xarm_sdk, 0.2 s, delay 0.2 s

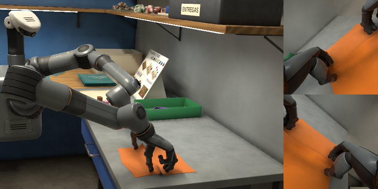R 486 -431 17, 0 1 -100, 100 -9 0, 35, tips 17 21 124, 26 72 125, 6 73 124, -13 40 67. L 499 -237 17, 0 0 -100, -100 9 0, 35, tips 17 -21 123, 26 -73 125, 6 -73 124, -13 -41 66. Base. Camera 21 -1466 549, 34 91 -24, 94 -34 5
right.set_servo_cartesian([485.9, -431.2, 16.8, -179.8, -0.3, 84.8])
right.set_gripper_position(313)
right.move_thumb(16.9, 20.7, 123.7)
right.move_index(25.8, 72.4, 124.8)
right.move_middle(5.6, 72.8, 124.2)
right.move_ring(-13.1, 40.3, 66.5)
left.set_servo_cartesian([498.5, -237.2, 16.9, 179.7, -0.3, -95.4])
left.set_gripper_position(314)
left.move_thumb(16.6, -20.8, 123.3)
left.move_index(25.9, -72.9, 124.7)
left.move_middle(5.6, -72.6, 124.3)
left.move_ring(-13.1, -40.6, 66.5)
base.move(0.0, 0.0, 0.0)

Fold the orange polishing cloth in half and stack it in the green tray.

right.set_servo_cartesian([486.0, -431.2, 14.7, -179.7, -0.3, 84.8])
right.set_gripper_position(174)
right.move_thumb(16.9, 29.3, 123.9)
right.move_index(24.6, 64.4, 124.8)
right.move_middle(5.6, 65.2, 125.1)
right.move_ring(-13.3, 40.4, 66.4)
left.set_servo_cartesian([498.8, -237.4, 16.0, 179.6, -0.3, -95.4])
left.set_gripper_position(187)
left.move_thumb(16.7, -27.9, 123.3)
left.move_index(24.7, -64.8, 124.9)
left.move_middle(5.6, -64.7, 124.3)
left.move_ring(-13.3, -40.8, 66.3)
